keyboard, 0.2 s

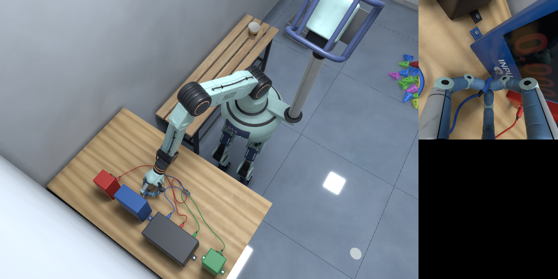R -282 1502 488, -47 72 -51, -88 -39 26, 11, tips 0 -15 132, 10 5 132, -11 7 133. Base. Camera 1551, 1 89 46, 100 -2 0

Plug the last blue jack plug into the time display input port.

> a1 s2 x10
